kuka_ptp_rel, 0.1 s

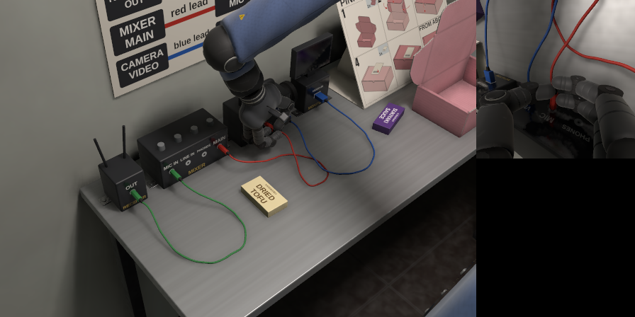R joints 109 7 -133 93 -74 4 67, 820 -138 40, 14 -45 -88, -18 87 -47, 0, tips 0 -12 158, 15 4 160, -15 11 160. Torso joints 705. Base. Camera -38 434 903, 64 -35 -68, -48 -88 0

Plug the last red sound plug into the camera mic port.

PTP_REL {A1 -0.10, A2 -0.03, A3 -0.05, A4 -0.42, A5 0.03, A6 0.05, A7 -0.34}
